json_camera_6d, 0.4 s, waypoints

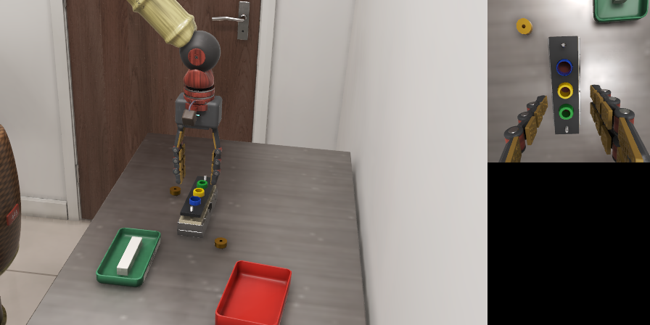R -102 24 1377, -5 89 45, -99 -11 10, 62. Camera 747, 5 -89 -45
{"arm": {"position": [-0.102, 0.024, 1.377], "rotation": [-0.136, 0.438, -0.889, -0.989, -0.107, 0.098], "gripper": 0.062}}

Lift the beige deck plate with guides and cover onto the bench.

{"arm": {"position": [-0.098, 0.028, 1.371], "rotation": [-0.146, 0.431, -0.890, -0.988, -0.110, 0.109], "gripper": 0.062}}
